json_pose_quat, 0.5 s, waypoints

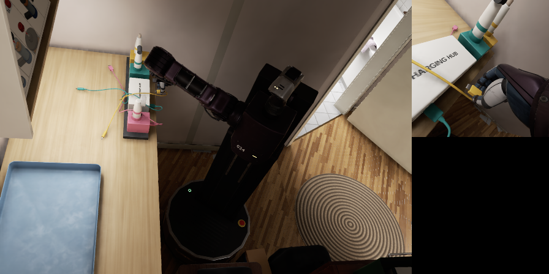R -50 -503 85, 10 3 -99, -73 -67 -10, 12, tips 11 26 104, 19 51 105, 4 51 106, -8 36 47, -18 36 43. Base. Camera 1033 5 1290, -63 -13 -77, -47 85 24
{"arm": {"position": [-0.050, -0.503, 0.085], "rotation": [0.035, -0.913, 0.404, -0.040], "gripper": 0.012, "thumb": [0.011, 0.026, 0.104], "index": [0.019, 0.051, 0.105], "middle": [0.004, 0.051, 0.106], "ring": [-0.008, 0.036, 0.047], "little": [-0.018, 0.036, 0.043]}, "base": [0.000, 0.000, 0.000]}

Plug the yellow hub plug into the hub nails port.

{"arm": {"position": [-0.038, -0.495, 0.054], "rotation": [-0.013, -0.888, 0.458, -0.028], "gripper": 0.001, "thumb": [0.012, 0.047, 0.096], "index": [0.018, 0.040, 0.101], "middle": [0.004, 0.040, 0.100]}}
